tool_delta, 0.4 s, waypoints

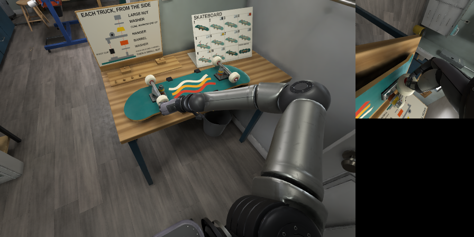R -61 529 489, -31 49 81, -87 20 -45, 4, tips 12 26 104, 14 46 105, 6 38 53, -8 35 48. Base. Head -25 52. Camera 635, 0 79 62, 100 0 0

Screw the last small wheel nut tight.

R500499500456500574496t502512497i501492497m500500500r499501499 B500500500
